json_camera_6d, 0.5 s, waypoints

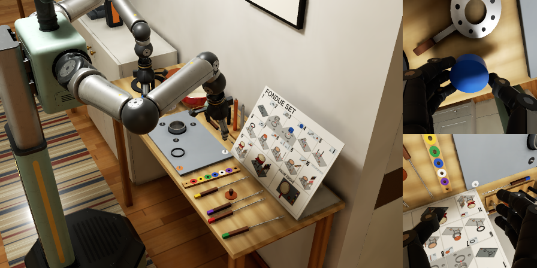R 63 -28 1629, 10 57 82, -36 -74 56, 79, tips 0 -49 145, 23 47 147, 0 47 147, -23 47 146. L -239 -168 2047, -1 79 61, 2 61 -79, 52, tips 0 35 145, 23 -29 146, 0 -35 147, -23 -27 146. Base. Camera 1135, -1 -81 -59
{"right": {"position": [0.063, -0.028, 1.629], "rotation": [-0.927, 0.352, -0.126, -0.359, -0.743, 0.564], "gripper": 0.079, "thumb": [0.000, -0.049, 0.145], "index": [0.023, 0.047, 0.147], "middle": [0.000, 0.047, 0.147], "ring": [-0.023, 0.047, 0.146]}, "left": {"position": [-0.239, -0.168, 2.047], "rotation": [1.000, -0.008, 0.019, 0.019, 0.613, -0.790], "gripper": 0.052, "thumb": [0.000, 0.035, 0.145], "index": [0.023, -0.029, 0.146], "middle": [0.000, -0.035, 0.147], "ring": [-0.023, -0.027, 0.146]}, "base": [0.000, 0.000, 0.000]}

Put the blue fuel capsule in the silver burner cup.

{"right": {"position": [0.063, -0.028, 1.629], "rotation": [-0.927, 0.352, -0.127, -0.359, -0.743, 0.565], "gripper": 0.078, "thumb": [0.000, -0.049, 0.145], "index": [0.023, 0.047, 0.147], "middle": [0.000, 0.047, 0.147], "ring": [-0.023, 0.047, 0.146]}, "left": {"position": [-0.137, -0.104, 1.935], "rotation": [0.972, 0.135, -0.194, -0.236, 0.597, -0.766], "gripper": 0.038, "thumb": [0.000, 0.022, 0.143], "index": [0.023, -0.024, 0.145], "middle": [0.000, -0.022, 0.145], "ring": [-0.023, -0.024, 0.146]}, "base": [0.000, 0.000, 0.000]}
